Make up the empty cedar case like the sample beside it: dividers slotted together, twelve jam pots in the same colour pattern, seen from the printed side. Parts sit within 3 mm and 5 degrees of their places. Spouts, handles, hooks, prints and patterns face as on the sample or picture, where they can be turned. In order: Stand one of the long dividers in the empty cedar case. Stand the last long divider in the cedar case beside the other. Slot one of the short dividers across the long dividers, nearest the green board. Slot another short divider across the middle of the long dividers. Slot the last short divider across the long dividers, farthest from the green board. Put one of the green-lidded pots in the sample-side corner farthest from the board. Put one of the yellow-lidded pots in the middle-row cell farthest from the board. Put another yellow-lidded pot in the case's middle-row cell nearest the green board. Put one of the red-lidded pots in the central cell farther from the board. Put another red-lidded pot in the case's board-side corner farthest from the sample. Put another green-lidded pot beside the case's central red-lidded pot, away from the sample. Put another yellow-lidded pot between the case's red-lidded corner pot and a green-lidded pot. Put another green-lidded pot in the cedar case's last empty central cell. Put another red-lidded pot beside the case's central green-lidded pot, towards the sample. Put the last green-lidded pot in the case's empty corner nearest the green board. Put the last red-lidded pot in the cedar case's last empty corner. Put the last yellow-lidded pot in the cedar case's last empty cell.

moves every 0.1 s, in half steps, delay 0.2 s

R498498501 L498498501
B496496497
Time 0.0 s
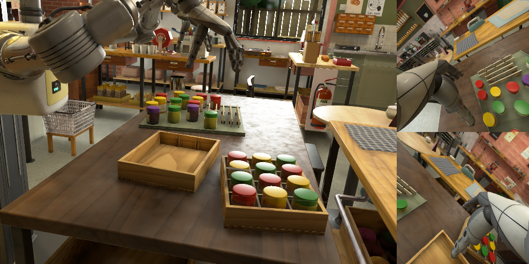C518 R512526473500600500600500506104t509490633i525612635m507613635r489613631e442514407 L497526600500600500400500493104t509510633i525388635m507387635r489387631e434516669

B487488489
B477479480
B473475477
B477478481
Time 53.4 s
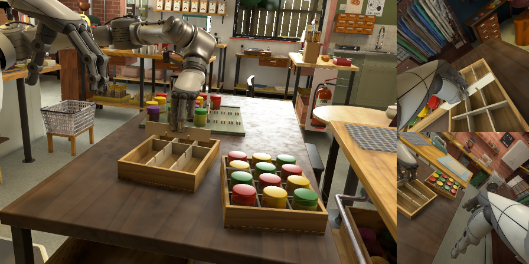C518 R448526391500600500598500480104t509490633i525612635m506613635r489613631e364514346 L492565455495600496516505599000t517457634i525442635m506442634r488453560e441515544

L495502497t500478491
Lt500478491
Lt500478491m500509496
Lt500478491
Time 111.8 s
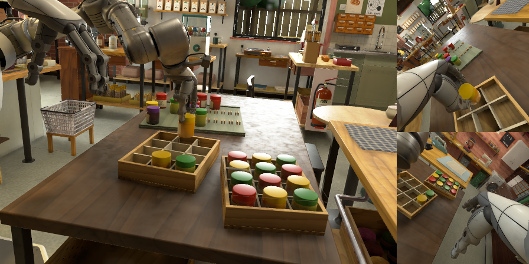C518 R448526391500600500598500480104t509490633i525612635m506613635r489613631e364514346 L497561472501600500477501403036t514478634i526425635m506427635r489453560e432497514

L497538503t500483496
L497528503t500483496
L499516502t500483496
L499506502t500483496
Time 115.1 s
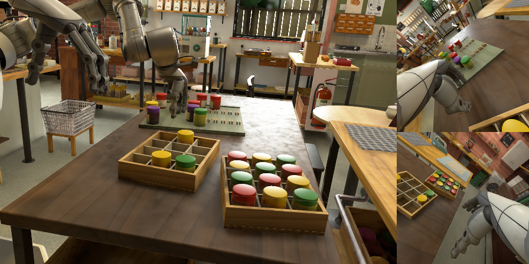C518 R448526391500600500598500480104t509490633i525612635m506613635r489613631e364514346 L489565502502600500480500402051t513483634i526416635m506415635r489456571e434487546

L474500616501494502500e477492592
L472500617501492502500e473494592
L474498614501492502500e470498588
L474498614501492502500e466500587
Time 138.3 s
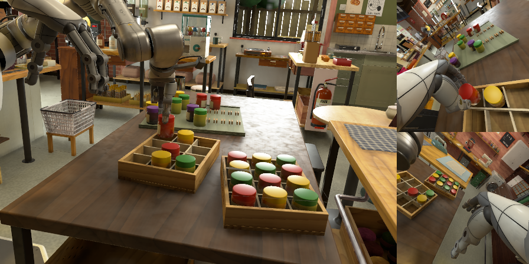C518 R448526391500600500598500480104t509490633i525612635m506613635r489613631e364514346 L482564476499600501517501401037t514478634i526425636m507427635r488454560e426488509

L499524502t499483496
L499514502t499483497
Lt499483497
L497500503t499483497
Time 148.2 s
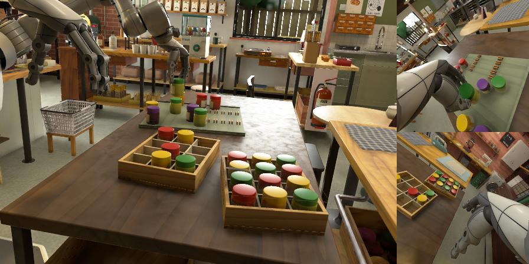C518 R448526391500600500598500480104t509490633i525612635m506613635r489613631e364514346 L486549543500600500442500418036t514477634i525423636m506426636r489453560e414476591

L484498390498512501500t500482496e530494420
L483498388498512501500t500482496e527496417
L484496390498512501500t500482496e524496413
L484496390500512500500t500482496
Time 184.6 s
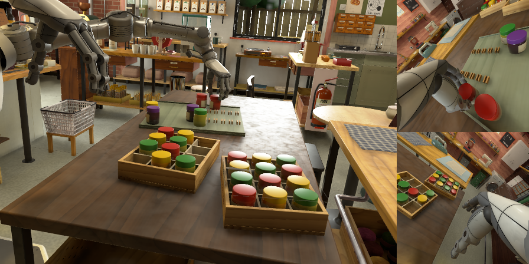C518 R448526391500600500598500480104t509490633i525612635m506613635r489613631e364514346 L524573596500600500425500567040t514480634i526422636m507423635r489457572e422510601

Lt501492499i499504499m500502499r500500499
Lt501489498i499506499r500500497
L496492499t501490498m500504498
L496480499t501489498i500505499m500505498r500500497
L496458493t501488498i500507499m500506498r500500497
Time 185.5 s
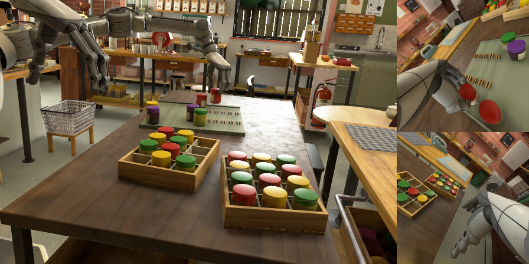C518 R448526391500600500598500480104t509490633i525612635m506613635r489613631e364514346 L524563594500600500425500567037t514478634i526424635m507425635r489457566e421506601

L484470403500504500500t501483496i499509498m499508498r500499497e495466489
L484486390500504500500t501483496m500507498e500472485
L483494386500504500500t501483496r500499498e504478480
L481496387498506501500t501483497e509482474
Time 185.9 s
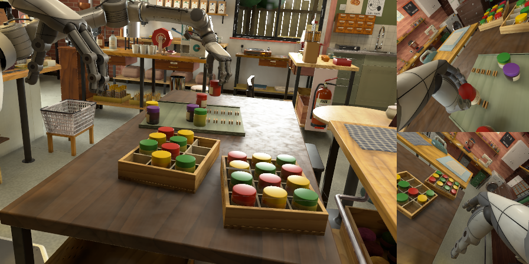C518 R448526391500600500598500480104t509490633i525612635m506613635r489613631e364514346 L522554577500600500427500568037t514477634i526424635m506426635r489456562e418496601

L480496385498506501500t501483497r500498499e513482467
L483496386500506500500t501483497e518482461
L483498386500506500500t501483496e520486456
L483498386499508498500t501483496i498509498e521486452
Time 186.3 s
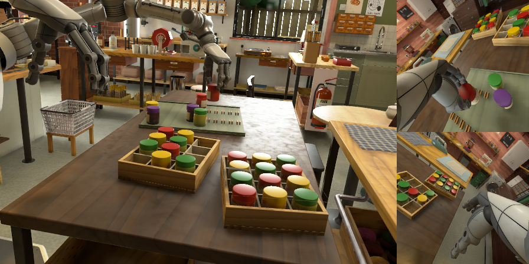C518 R448526391500600500598500480104t509490633i525612635m506613635r489613631e364514346 L519554552500600500429500570037t514477634i526424635m507426635r489454560e419491597

L481498387498508499500t501483496e522486448
L481494387498508501500t501483496e524488441
L481496389500508500500t500483497e525492436
L483498388500508500500t500483497e524494434
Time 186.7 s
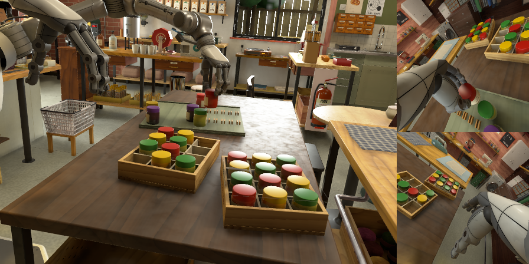C518 R448526391500600500598500480104t509490633i525612635m506613635r489613631e364514346 L516554528500600500433500574037t514477634i526423635m507426635r489453560e423486587

L483498388499508498500t500483497e525496430
L481496389499508498500t500483496e523498429
L481498389498508501500t500483496e521504425
L481498389498506501500t500483496e520504419
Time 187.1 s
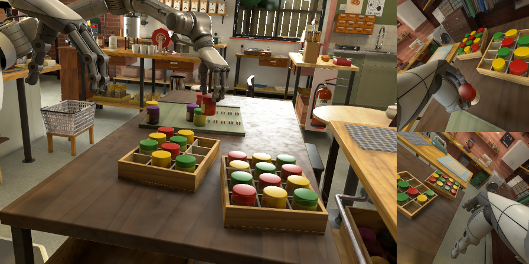C518 R448526391500600500598500480104t509490633i525612635m506613635r489613631e364514346 L513554504500600500438500578037t514477634i526423635m507426635r489453560e427484574

L483498388500504500500t500483496e517506416
L481496389499504498500t500483496e514508414
L482496391498504499500t500483496e512512413
L482500399498504499500t500483496e510516416
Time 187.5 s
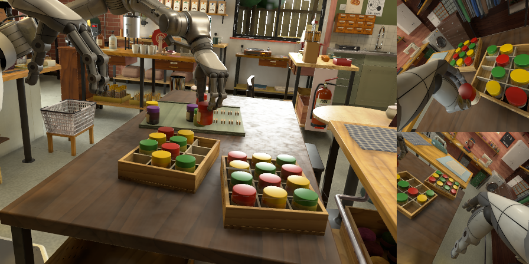C518 R448526391500600500598500480104t509490633i525612635m506613635r489613631e364514346 L511554479499600501441499581037t514477634i526423635m507426635r489453560e431483558

L486504412t500484496
L489508434500502500500t500484497
L492510461t500483497
L494506481t500483497
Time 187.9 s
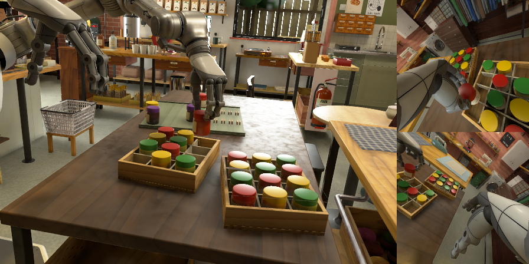C518 R448526391500600500598500480104t509490633i525612635m506613635r489613631e364514346 L508555458500600500443500582037t514477634i526423635m507426635r489453560e432485541

Lt500483496
Lt499483496
L497496503499500498500t499483496
Lt499484496
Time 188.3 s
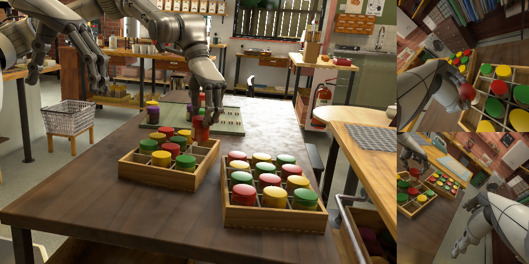C518 R448526391500600500598500480104t509490633i525612635m506613635r489613631e364514346 L507556454499600500443499582037t514477634i526423635m507426635r489453560e433487536

L499498502t499484496
Lt499483497
Lt499483497
L497504503t499483497
L497512503t499483496
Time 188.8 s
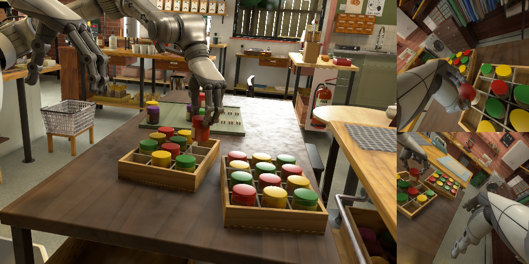C518 R448526391500600500598500480104t509490633i525612635m506613635r489613631e364514346 L508556453500600500443500582037t514477634i526423635m507426635r489453560e433487536

L499524502t499483496
L499534502498498501500t499483496
L499542502t499484496i499509498
L499542502t499484496e509524487
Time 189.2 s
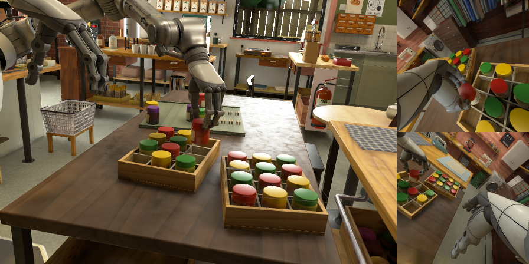C518 R448526391500600500598500480104t509490633i525612635m506613635r489613631e364514346 L508559453500600500443500582037t514477634i526423635m507426635r489453560e433488536

L497538503t499484496
L497534503t499483497
L497524503t498484497
L499514502t498484497
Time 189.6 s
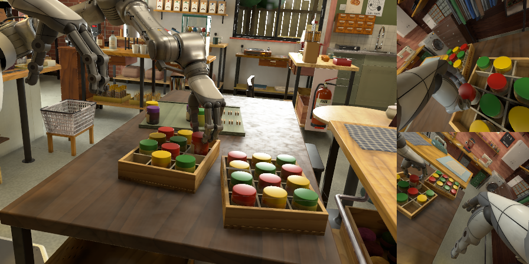C518 R448526391500600500598500480104t509490633i525612635m506613635r489613631e364514346 L508569453499600500443500582037t514477634i526423635m507426635r489453560e435491535

L499506502t498483496
L497500503t498483496
Lt498483496
Lt498483496
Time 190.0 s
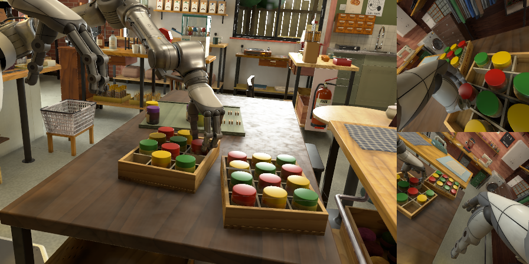C518 R448526391500600500598500480104t509490633i525612635m506613635r489613631e364514346 L508573453500600499443500582037t514478634i526424635m507426635r489453560e435493535

Lt498483496
Lt498484496
Lt498484496
L498498507t498483497
Lt498483497
Lt498483497
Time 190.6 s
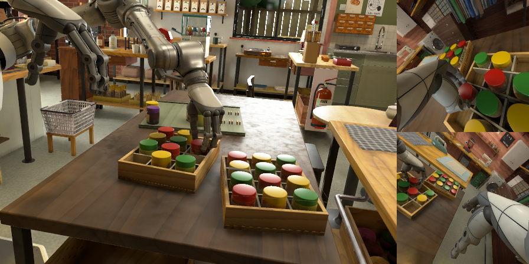C518 R448526391500600500598500480104t509490633i525612635m506613635r489613631e364514346 L508573454500600499443500582037t514478634i526424635m507426635r489453560e435493535

Lt498483496
Lt498483496
Lt498489498i499506499m500504499
L499500502t500498500i500501500m500501500
Lt500501500i500499500m500499500
hold
Lt500501500i500499500m500499500
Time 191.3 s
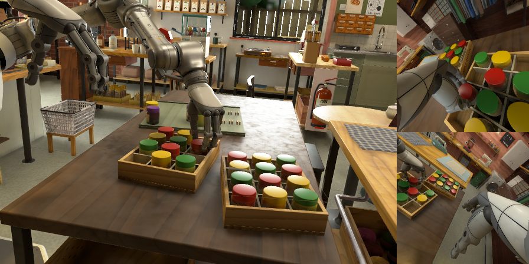C518 R448526391500600500598500480104t509490633i525612635m506613635r489613631e364514346 L508573454500600499443500582038t514478634i526423635m507426635r489453560e435493535

Li500499500m500499500
Lt500503500i500496500m500496500
Lt499505500i500494500m500492500r500502504
Lt499504500r500501506
Lt500501500m500495500r500501506
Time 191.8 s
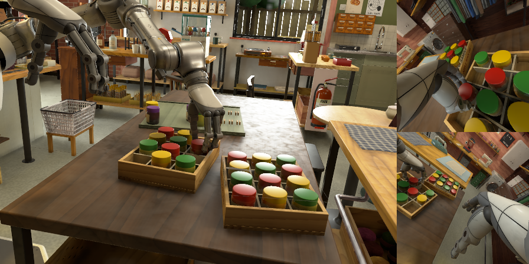C518 R448526391500600500598500480104t509490633i525612635m506613635r489613631e364514346 L508573454500600499443500582044t513481634i526420635m507422635r489453560e436493535

Lr500501506
Lr500502505
L496494501
L496484501
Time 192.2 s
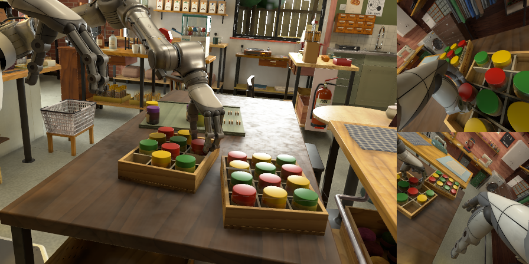C518 R448526391500600500598500480104t509490633i525612635m506613635r489613631e364514346 L508573454500600499443500582052t513483634i526416635m507415635r489456569e436493535

L497472505r500500501
L498462513500502500500
L497462524500506500500
L497476547500510500500e506504540
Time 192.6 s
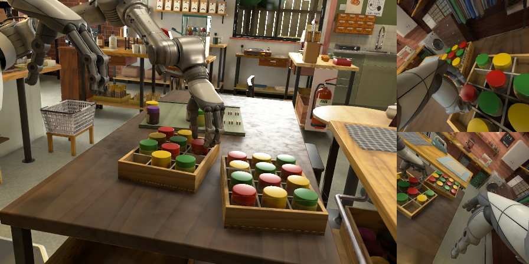C518 R448526391500600500598500480104t509490633i525612635m506613635r489613631e364514346 L508569454500600500443500582052t513483634i526416635m507415635r489457571e435492536

L500492571500516500500e507512558
L501498594500522500500e509526581
L501498608501526502500e508536591
L501498616501528502500e506542590
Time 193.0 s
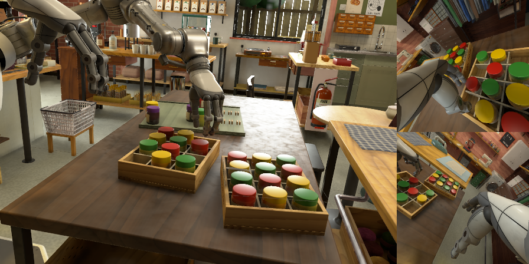C518 R448526391500600500598500480104t509490633i525612635m506613635r489613631e364514346 L508565466500600500451500587052t513483634i526416635m507415635r489457571e435491545

L499498617500530500500e502542583
L499500617500530500500e499542573
L501500616501530502500e495540562
L502498618501530502500e496538551
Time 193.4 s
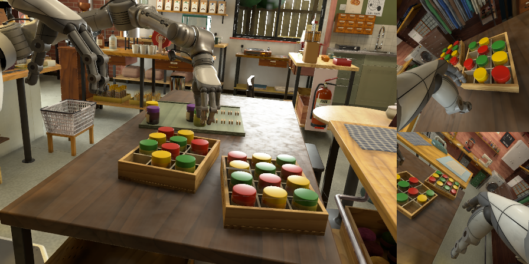C518 R448526391500600500598500480104t509490633i525612635m506613635r489613631e364514346 L508565490501600500470500595052t513483634i526416635m507415635r489457571e435497566

L500498619501530502500e496534543
L499500617501528502500e496532535
L500500611501528502500e498528521
L500500598501524502500e501524510
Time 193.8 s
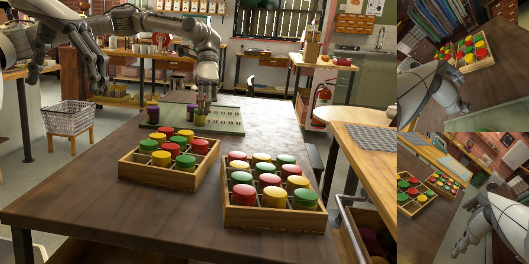C518 R448526391500600500598500480104t509490633i525612635m506613635r489613631e364514346 L508565514501600500491500600052t513483634i526416635m507415635r489457571e433503579

L501498579501518502500e502518501
L499500552502512501500
L498498530502508499500
L498498513
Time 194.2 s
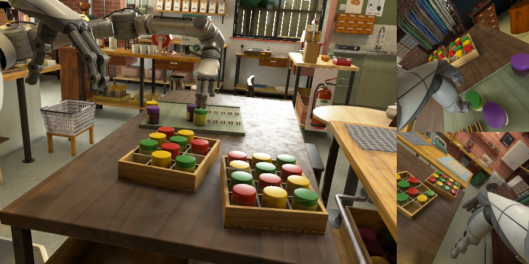C518 R448526391500600500598500480104t509490633i525612635m506613635r489613631e364514346 L508565533500600499507501600052t513483634i526416635m507415635r489457571e431507585

hold
hold
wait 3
L498498499
hold
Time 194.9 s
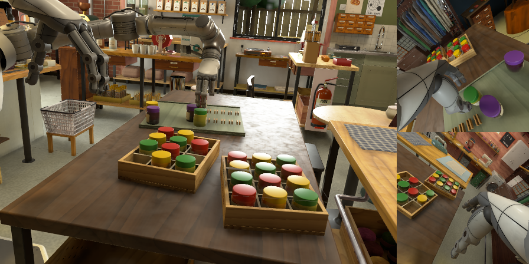C518 R448526391500600500598500480104t509490633i525612635m506613635r489613631e364514346 L508565536500600500509500600052t513483634i526416635m507415635r489457571e431508585

hold
L496506499
L496514499
L496524499
L498528499
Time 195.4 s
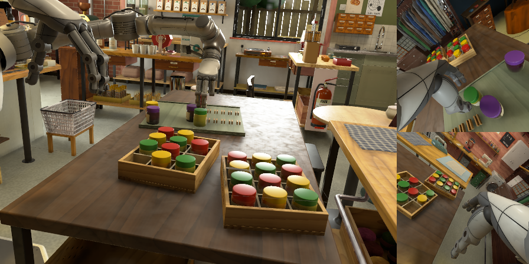C518 R448526391500600500598500480104t509490633i525612635m506613635r489613631e364514346 L508566536500600500509500600052t513483634i526416635m507415635r489457571e431508585

L498524499
L498518501500502500500
L496510501
L496502501500500500500
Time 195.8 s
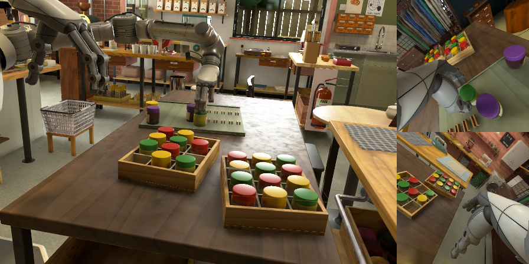C518 R448526391500600500598500480104t509490633i525612635m506613635r489613631e364514346 L508571535500600500509500600052t513483634i526416635m507415635r489457571e432511586

hold
hold
Lt500498500i500502500m500502500
Lt501495500i500505500m500505500
Lt501495500
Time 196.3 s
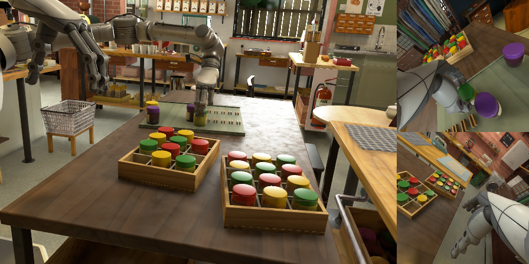C518 R448526391500600500598500480104t509490633i525612635m506613635r489613631e364514346 L508573535500600500510500600052t513483634i526416635m507415635r489457571e432512586

Lt501495500i500505500m500505500
Lt501496500i500505500m500505500
Lt500501500i500505500m500505500
Li499500500m500505500
